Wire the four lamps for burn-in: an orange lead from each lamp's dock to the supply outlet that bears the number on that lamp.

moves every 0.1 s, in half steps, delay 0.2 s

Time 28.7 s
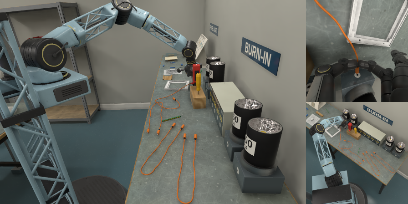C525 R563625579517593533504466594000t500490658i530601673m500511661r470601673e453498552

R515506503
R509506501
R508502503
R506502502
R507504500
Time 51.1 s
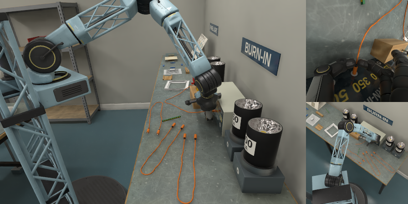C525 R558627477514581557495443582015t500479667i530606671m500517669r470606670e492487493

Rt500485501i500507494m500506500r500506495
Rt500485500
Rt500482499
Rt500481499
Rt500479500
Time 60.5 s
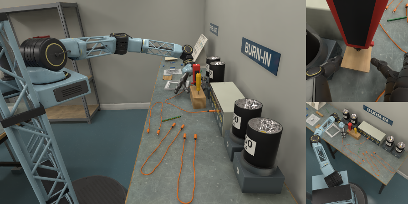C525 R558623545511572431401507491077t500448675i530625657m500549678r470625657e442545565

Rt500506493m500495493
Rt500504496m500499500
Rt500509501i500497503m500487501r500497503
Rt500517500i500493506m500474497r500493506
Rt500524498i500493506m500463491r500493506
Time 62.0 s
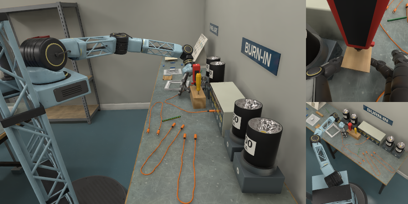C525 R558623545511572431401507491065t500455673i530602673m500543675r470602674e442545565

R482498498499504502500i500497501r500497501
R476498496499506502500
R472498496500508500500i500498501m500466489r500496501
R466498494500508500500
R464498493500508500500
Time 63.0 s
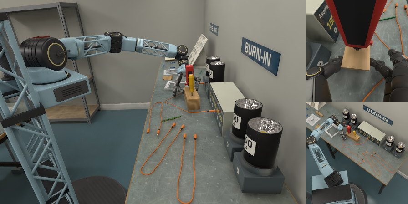C525 R546622543508572431400508496064t500454673i530595676m500541675r470594676e432543570

R464500486500506500500
R466500487
R468500486
R473500487501506503500
R478500490
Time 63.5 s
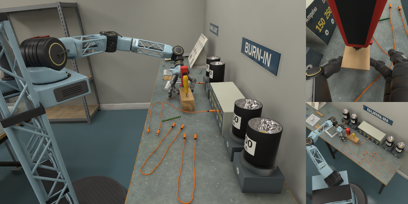C525 R539622540507572431400508497064t500454673i530595676m500541675r470594676e424541573

R484500495
R488498497
hold
hold
R498498499
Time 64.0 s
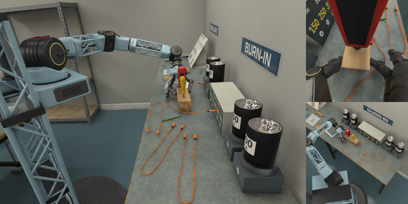C525 R535623538506572431400507498064t500454673i530595676m500541675r470594676e420540575

hold
Rt500513498m500483496
R498500499500500500500t500499500m500499500
Rt500499501m500500501
R498500499499500497500t500500502m500501502
R501500498t500501503m500501503
R501500498500500500500t500500502i500502499m500501502r500502499
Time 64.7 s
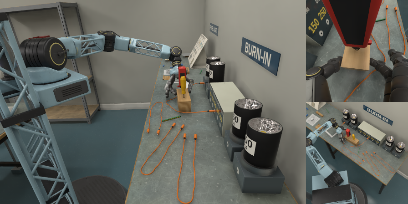C525 R534623538506572431400506498067t500451673i530595676m500542675r470594676e420540575

Rt500496502i500504498m500504502r500504498
R500500500t500492501i500516491m500509501r500514493
Rt500491500i500520489m500510500r500522488
Rt500494500i500519488m500508500r500520488
Ri500514490r500515489
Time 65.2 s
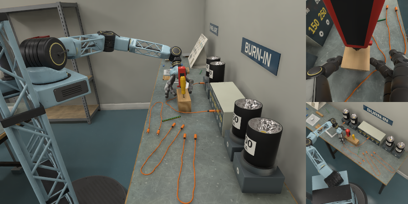C525 R535623538506572431400507498073t500449676i530597675m500545678r470597675e420541575

R501498503t500496500i500509492m500495500r500509492
R502492508t500500499m500490496
R500486519t500504499m500488492
R497478529t500508500m500489488
R489470536504500501500t500511499m500491486
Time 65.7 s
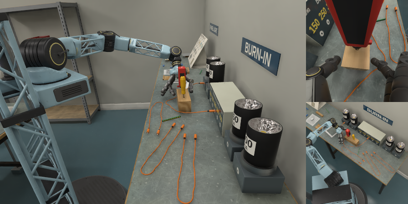C525 R535622539506572431400507498085t500440676i530621661m500549678r470623658e420540575

R473466537508504498500t500512494m500495495
R450466532514506497500t500511491m500504505
R428468522518508498500t500506501i500503498m500493496r500498502
R414468510523510498500t500502504i500500499m500490492r500495504
R408470502524512499500t500501496i500503497m500499495r500501500
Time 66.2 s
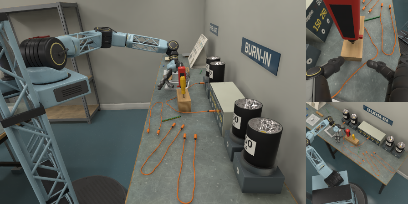C525 R529615547506576435400508500059t500455671i530621660m500537666r470624657e414533577

R411474489526512500500t500505487m500502498
R422480470526512500500t500508485m500499500
R438486445524512499500t500509490m500492499
R453490423524512499500t500509496m500490500
R467496409524510499500t500507499m500489500
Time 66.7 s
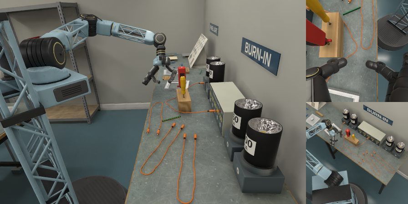C525 R506608546502589454401508512047t500462662i530624657m500533660r470625657e394512578

R476502402522510500500t500505500m500495500
R483510398517510499500t500505501m500496500
R492518396516508498500m500498500
R499524396513506499500t500504500
R503526397510504499500t500504500
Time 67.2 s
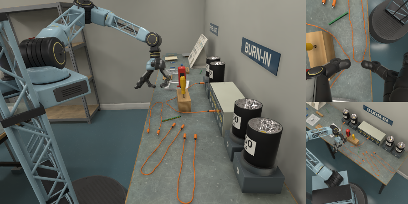C525 R497608525500596472403506522026t500472657i530624657m500521660r470625657e397493573

R505528398510504499500t500501499m500498499
R505528398510504499500t500506497i500496504m500489495r500496504
R505528395508504498500t500501500i500501500m500500501r500499500
R505528395508506498500t500501500i500500499m500499500e602500457
R506528396510506499500t500500501m500506502r500502498e607502451
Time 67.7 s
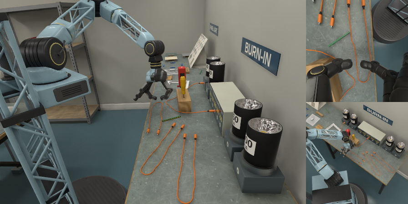C525 R497616495499599485404504528016t500477657i530624657m500517659r470624657e420486565

R510526398513506499500i500502498m500503501e612502440
R518522404513506499500t500501500i500505496e608520442
R528516413516506498500i500505496e606526438
R538512420518508498500e605528428
R551508419523510498500e605556432
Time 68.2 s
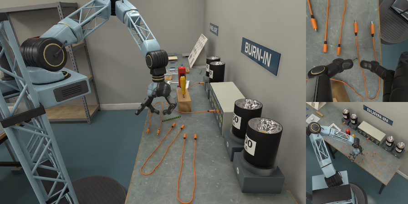C525 R499623468500600495406501533017t500478658i530622659m500518660r470625657e449487551

R559506422526510498500e602576433
R556512437524510497500e590558425
R549516451519508496500e571528425
R535518473514506497500
R522520488508504498500
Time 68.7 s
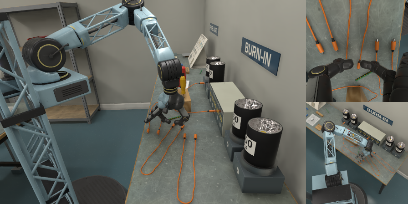C525 R511626450501599513409496540016t500479658i530624658m500519660r470625657e476501532

R510518499
R505512503
hold
hold
hold
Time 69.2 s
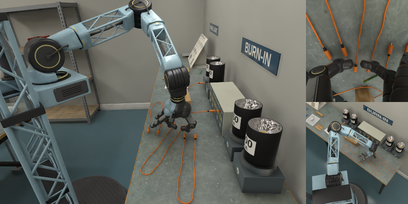C525 R518631445503598522410493543016t500479658i530624658m500519660r470625657e483504523

R499500502
R501502506
R503504507500502500500
R503504507
R502506508500502500500
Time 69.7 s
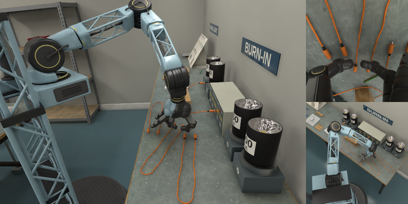C525 R519631446503598522410493543016t500479658i530624658m500519660r470625657e483504524

R503506509
R503506509500502500500
R503504509
R502504508500502500500
R502506508
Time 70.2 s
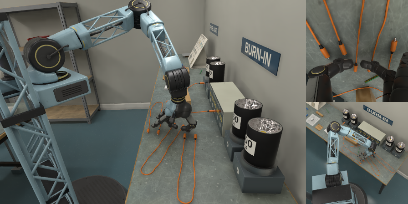C525 R519633448503598522411493545016t500479658i530624658m500519660r470625657e482505525

R503508507
R504508505
R502508504
R499508502
R500508500
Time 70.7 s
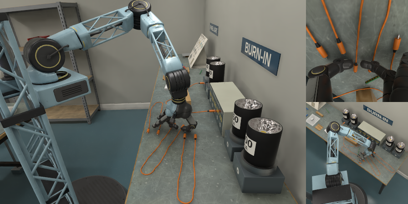C525 R520635450503598521411493546016t500479658i530624658m500519660r470625657e482505526

R500508500
R500506500
R500500500
hold
Rt500499501
hold
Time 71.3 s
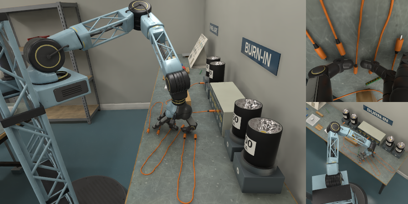C525 R520636450504598521411493546016t500479657i530624658m500519660r470625657e482506526

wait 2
R499498502t500501501i500501499m500498500
Rt500505501m500495500
R500500500t500505500m500495500
R500502500t500505500m500495500
R500502500t500504500m500495500
R500502500t500504500m500495500
Rt500504500m500495500
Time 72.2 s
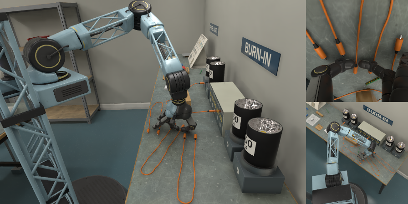C525 R520636450504598521411493546006t500484658i530623659m500513660r470625657e482506526

Rt500504500m500495500
Rt500504500m500495500
Rt500501499m500497498
Rt500503498i500499500m500493496r500496503
Ri500497502r500493506
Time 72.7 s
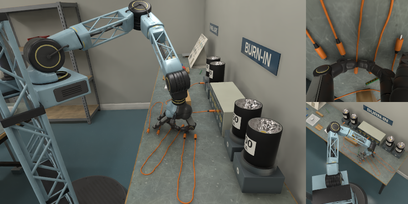C525 R520636450504598521411493546000t500487659i530623659m500509661r470625657e482506526

R499500502t500504498i500497503r500493506
R499494502i500499501m500493496r500494505
R500488500t500505498i500498501m500492496r500492506
R501480498t500504498i500495504m500493496r500492506
R500472500t500503498m500494497r500492505
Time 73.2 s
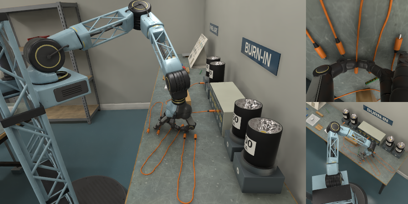C525 R520635450504598521411493546000t500487658i530618663m500508661r470617664e482506526

R500464500i500494504r500493505
R500460500i500498501r500494503
R500464500r500495503
R500478500i500497501r500497501
R500492500i500495503r500498501
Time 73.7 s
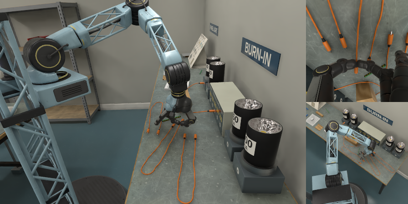C525 R520627450504598521411493546000t500487658i530611668m500508661r470605671e480500526

Ri500494504
Ri500494503
R498500499500502500500i500496502
R501498491502504501500
R503494481502508501500e510504488
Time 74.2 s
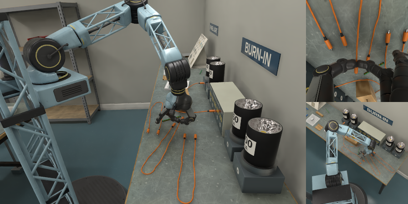C525 R520625450504598521411493546000t500487658i530603672m500508661r470602672e479498526

R508488462502516504500
R510484449501522506500
R513480429503528507500i500499500
R515476419504532508500t500504498i500497501m500493496r500498501
R516480415504534508500t500505497i500495502m500492495r500495502e540504428
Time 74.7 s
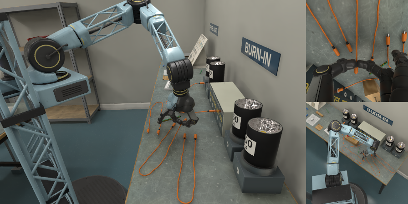C525 R522622441504597522419490558000t500487658i530603672m500508661r470602672e483498521

R517484416506536506500i500495503m500491495r500494503e539510430
R516490415506536506500t500506496m500490494e539514423
R517494413507534504500i500497502m500489493r500497502e537512419
R516498415507534504500r500498501
R515500416507536504500i500498501m500489494
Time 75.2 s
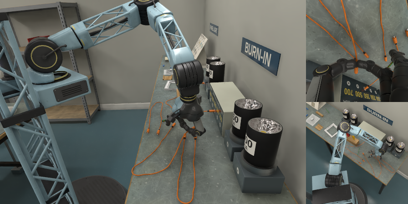C525 R527618418505596526443481580000t500487658i530597675m500508661r470597675e493499502

R514502413507536504500
R514504413507536504500r500499500
R516506415507534504500e522524416
R516506417508534503500e518524418
R516510417509534501500
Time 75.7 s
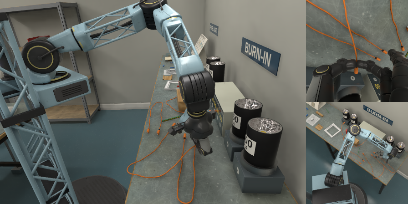C525 R531618395509595530473473593000t500487658i530595676m500508661r470594676e501503479

R517512423507532500500
R522516438504526501500
R529518457504518501500
R530518472503512499500
R527516484
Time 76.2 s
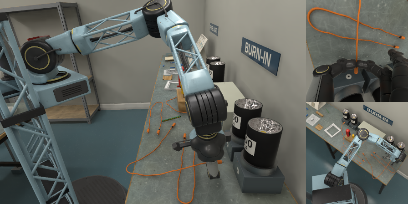C525 R537622375515593533500466594000t500487658i530595676m500507661r470594676e505509457

R522512495
R514508500t500506497m500491495
Rt500504498m500494496
R502500501t500503498i500502499m500495497r500503499
Ri500505498r500505498
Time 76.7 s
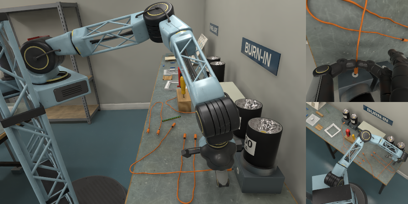C525 R543625372517593533504466594000t500487658i530595676m500508661r470594676e505513451

R500500500i500506497r500506497
R500500500r500505498
R506504499
R513508499
R512508501i500502499r500501499
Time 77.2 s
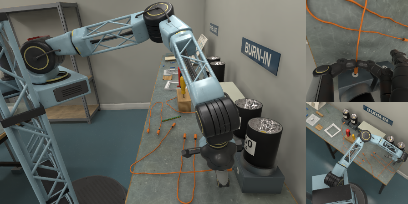C525 R543625372517593533504466594000t500487658i530600674m500508661r470601673e505513451

R509506501
R508504503
R508504503
R506502502
R506500499
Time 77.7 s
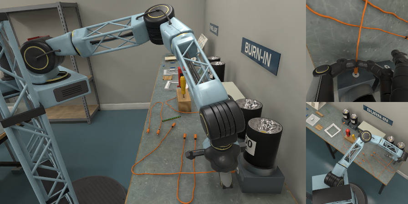C525 R546627372517593533504466594000t500487658i530602673m500508661r470602672e506515451

hold
hold
Rt500504498m500494497
hold
Ri500502499r500502499
R502498504500498500500i500504498r500504498
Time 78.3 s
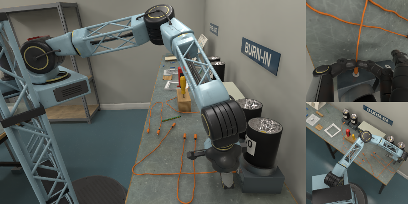C525 R547627372517593533504466594000t500487658i530602673m500508661r470602672e506515450

R502498504500496500500i500505497r500505497
R504498505500494500500i500505497r500505497
R504500505500492500500i500502498m500493496r500502499
R506500506t500505497i500499500r500499501
R507500504500496500500i500496502m500492495r500496502
R511498502t500506497i500495503m500491495r500495503
